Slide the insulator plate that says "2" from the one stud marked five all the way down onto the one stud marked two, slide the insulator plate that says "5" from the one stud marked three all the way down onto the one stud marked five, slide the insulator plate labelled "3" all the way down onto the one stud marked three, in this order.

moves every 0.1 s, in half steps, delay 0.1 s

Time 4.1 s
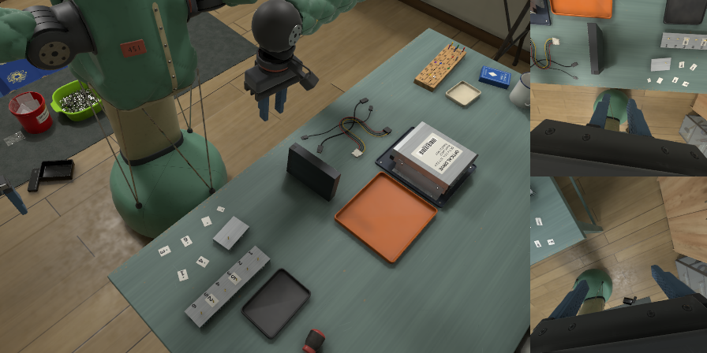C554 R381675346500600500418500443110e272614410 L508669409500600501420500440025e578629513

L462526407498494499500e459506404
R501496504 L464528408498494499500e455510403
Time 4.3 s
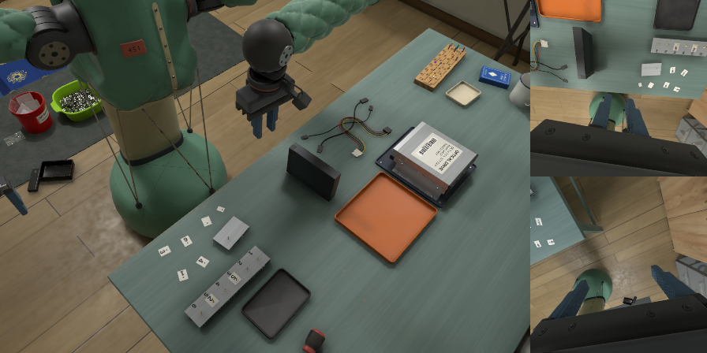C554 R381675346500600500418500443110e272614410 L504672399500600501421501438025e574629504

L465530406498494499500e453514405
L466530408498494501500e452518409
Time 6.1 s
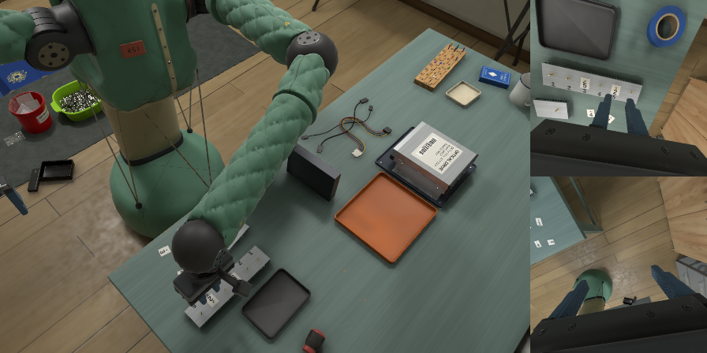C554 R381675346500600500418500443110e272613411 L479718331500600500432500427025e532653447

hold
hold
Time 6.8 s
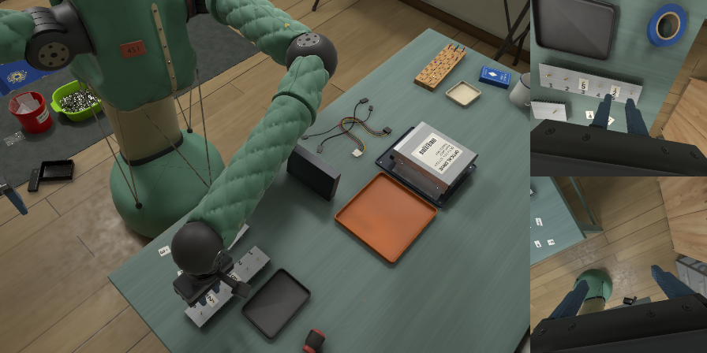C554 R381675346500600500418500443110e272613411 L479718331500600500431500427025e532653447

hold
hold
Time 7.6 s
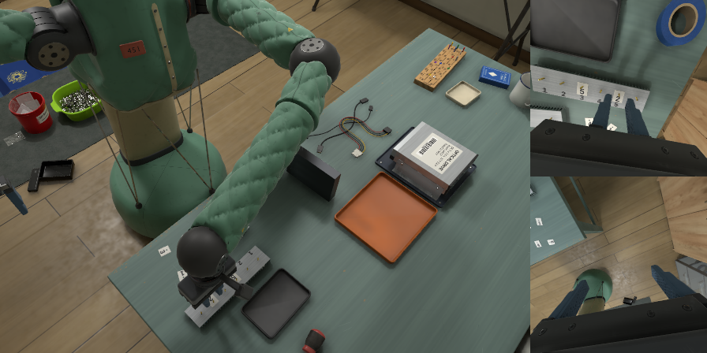C554 R381675346500600500418500443110e272613411 L480726333500600500431500427025e534658447

L499516504e487518488
L501514502e485512488
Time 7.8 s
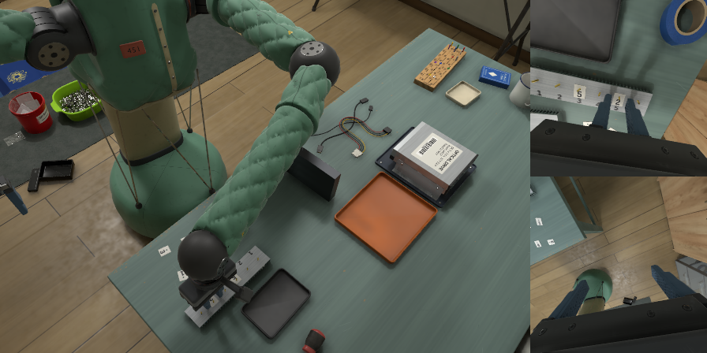C554 R381675346500600500418500443110e272613411 L479729333500600500431500427025e534659447

L501508502e486510490
Le487516488
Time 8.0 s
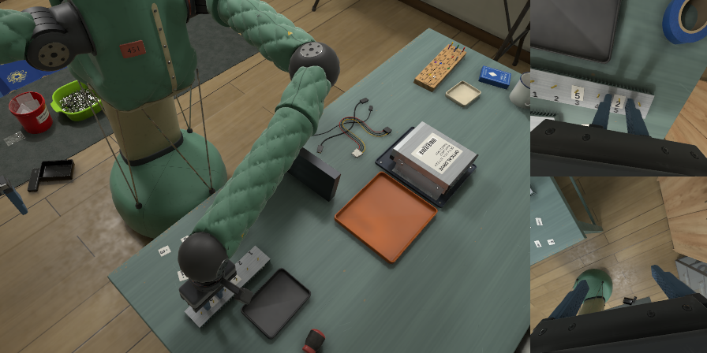C554 R381675346500600500418500443110e272613411 L480730333500600500431500427025e534659447

hold
hold
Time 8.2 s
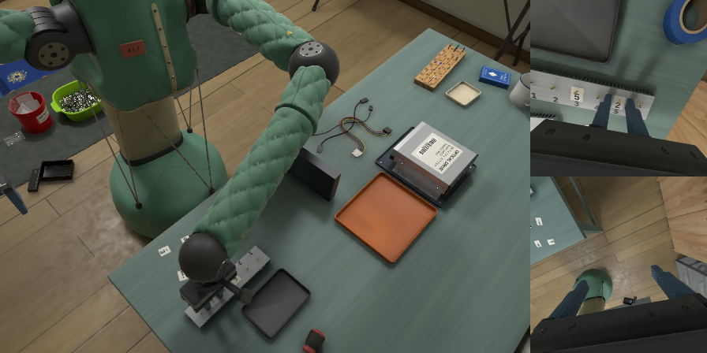C554 R381675346500600500418500443110e272613411 L480730333500600500431500427025e534659447

L499498504500500500497
hold
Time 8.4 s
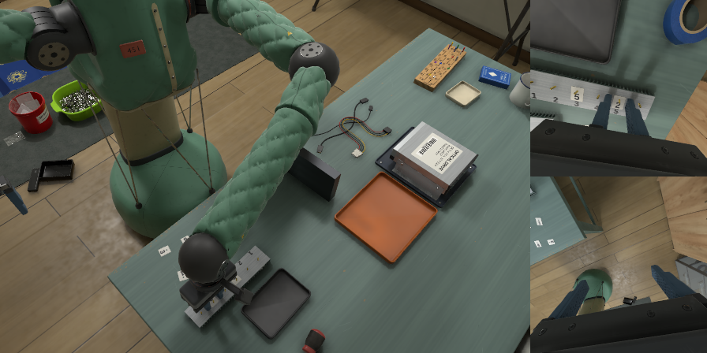C554 R381675346500600500418500443110e272613411 L480730333500600500431500427025e534659447

hold
L501498502500500500497
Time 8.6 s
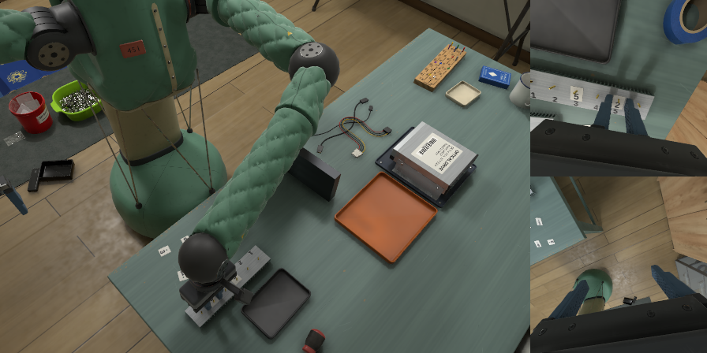C554 R381675346500600500418500443110e272613411 L479730333500600500431500427022e534659447

hold
hold
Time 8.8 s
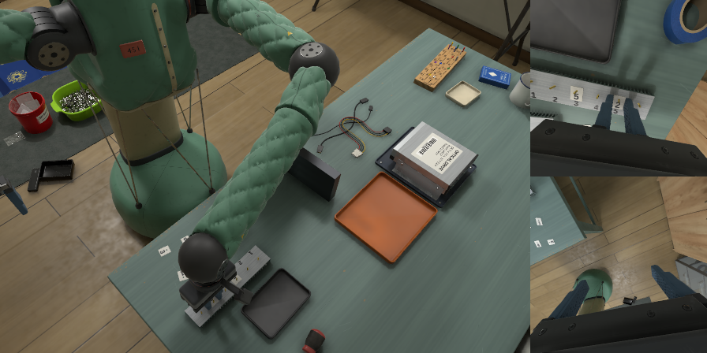C554 R381675346500600500418500443110e272613411 L480730333500600500431500427019e534659447

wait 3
L499498502497500497500
L499498502495500495500
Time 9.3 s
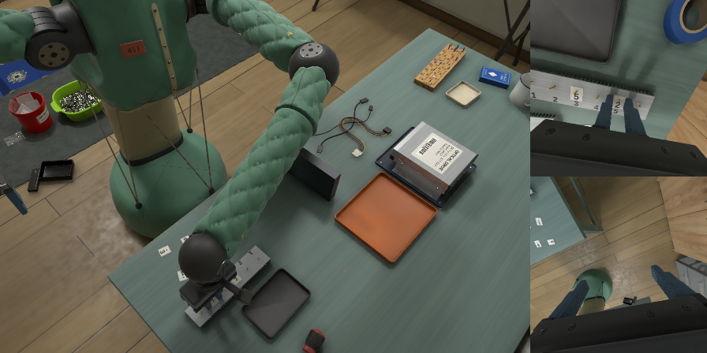C554 R381675346500600500418500443110e272613411 L480730333500600500431500427019e534659447

L501498504490500491500
L501496504487500486500
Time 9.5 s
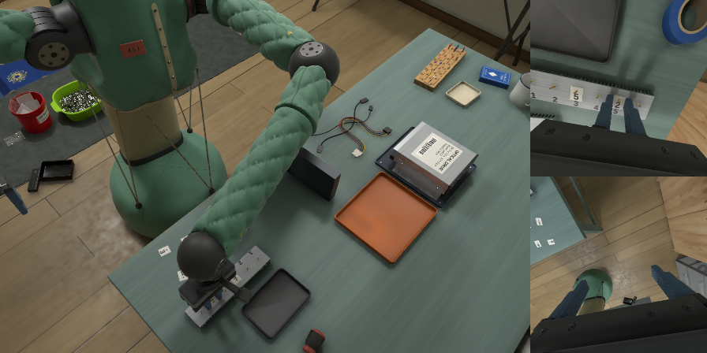C554 R381675346500600500418500443110e272613411 L479730333502600498431500427019e534658447

L501496502482500481500
L499496502479500478500
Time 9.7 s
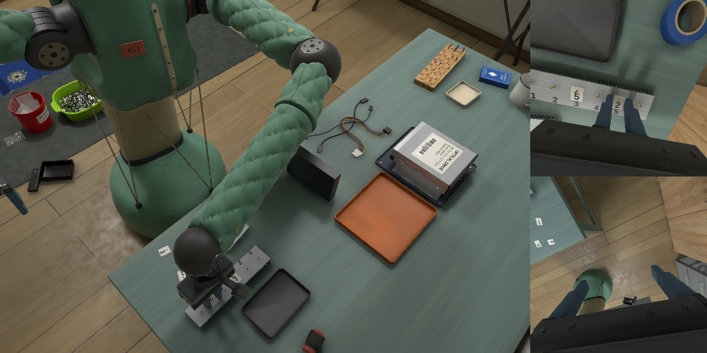C554 R381675346500600500418500443110e272613411 L480730333508599493431500427019e535655448

L499496504476500475500e488470499
L499496504477500477500
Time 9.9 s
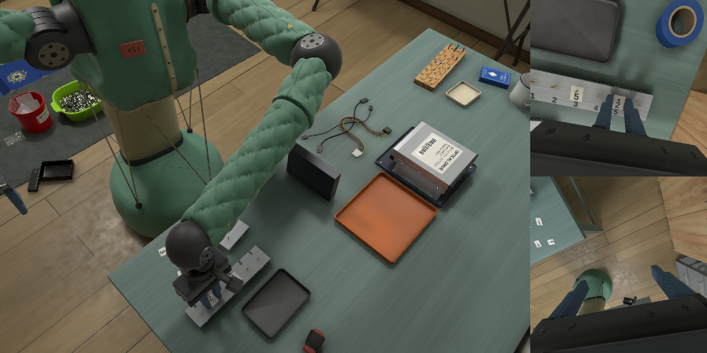C554 R381675346500600500418500443110e272613411 L479730333517597484431500427019e534651449

L499496504487500486500
L501498502
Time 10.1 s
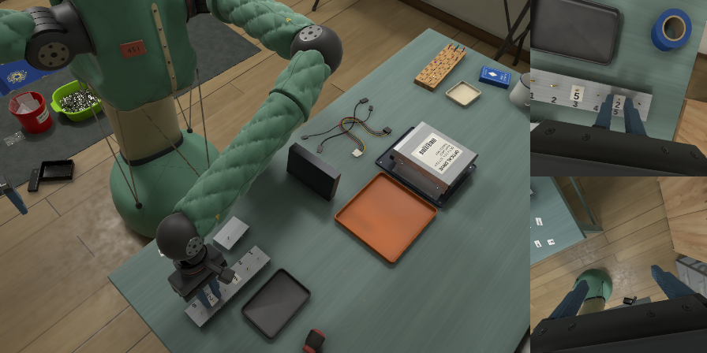C554 R381675346500600500418500443110e272613411 L479730333524594477431500427019e534648449

hold
hold
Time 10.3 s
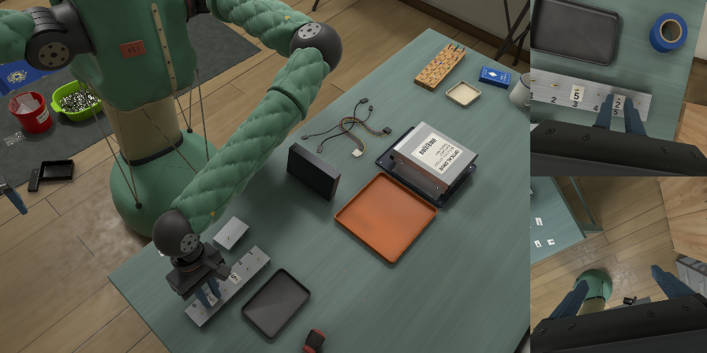C554 R381675346500600500418500443110e272613411 L479730333525594477431500427019e534648449

L501494502510500511500
L501490502519500522500
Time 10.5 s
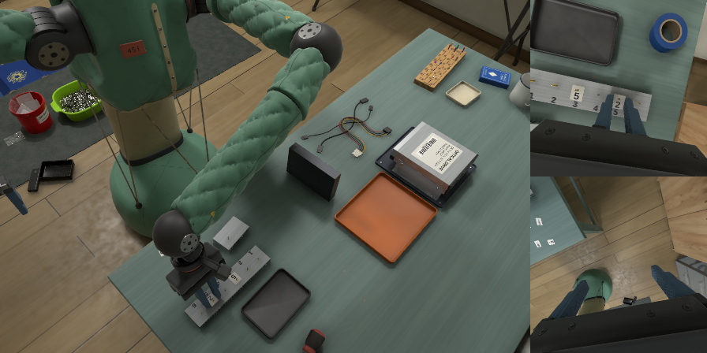C554 R381675346500600500418500443110e272613411 L479730333524594477431500427019e534649449

L502486501523500525500
L501482502519500522500e488530484
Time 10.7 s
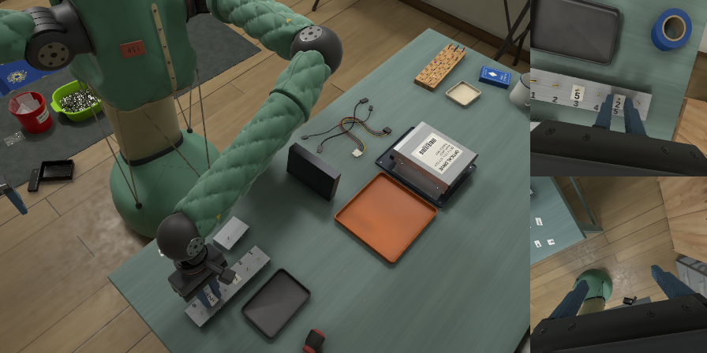C554 R381675346500600500418500443110e272613411 L479729333516598485431500427019e535653449

L499474502511500513500e487514488
L501468504503500505497e489500493
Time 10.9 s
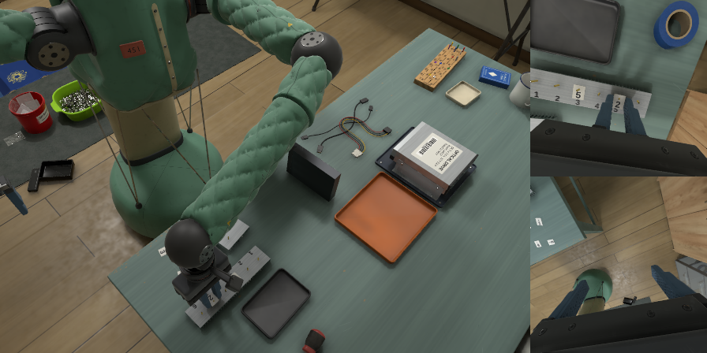C554 R381675346500600500418500443110e272613411 L480727333509599492432500427019e535653448

L511472515500500500496
L523478529500500500509
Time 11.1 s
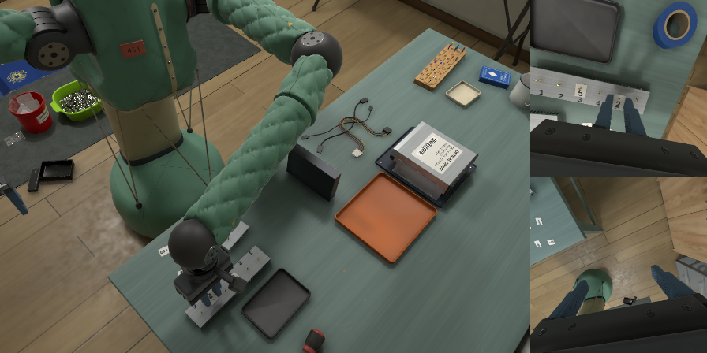C554 R381675346500600500418500443110e272613411 L480724333508599492431500427019e535651450

L538486543
L548492554
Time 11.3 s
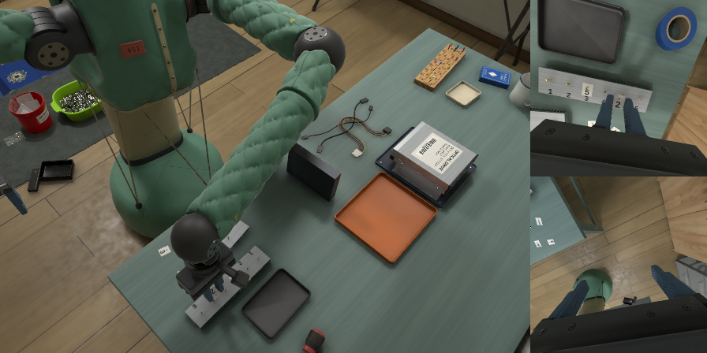C554 R381675346500600500418500443110e272613411 L483722336508599492431500427019e540651453

L553500557e546500537
L551504557
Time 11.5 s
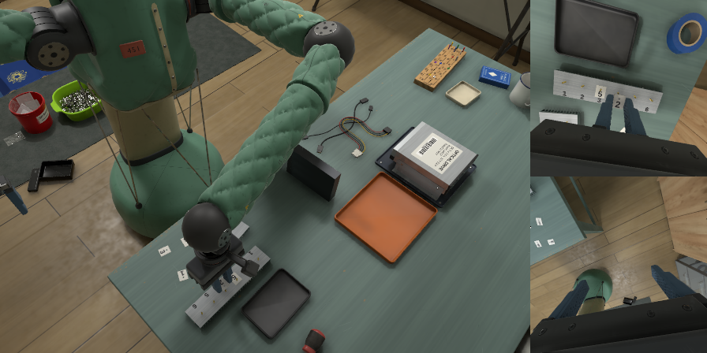C554 R381675346500600500418500443110e272613411 L488722342508599492431499427019e546650458

L541506548
L533510540
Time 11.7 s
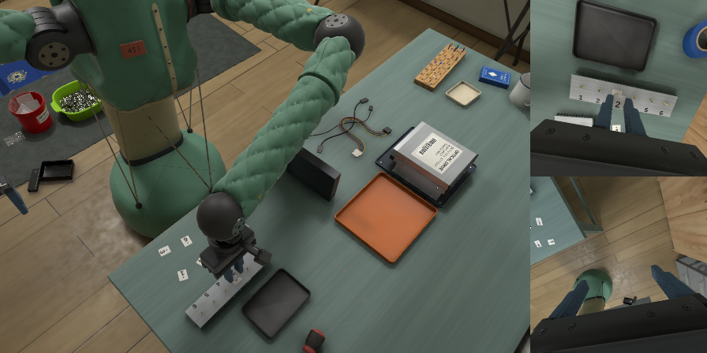C554 R381675346500600500418500443110e272614411 L493723347508599492431499427019e551649463

L522512526
L512510516
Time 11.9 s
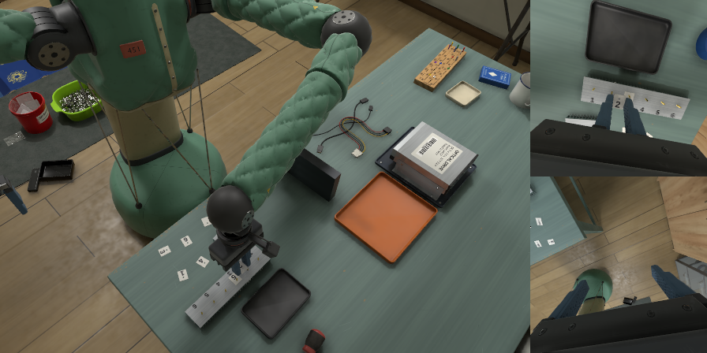C554 R381675346500600500418500443110e272613411 L496725351508599492431499427019e554650465

hold
hold
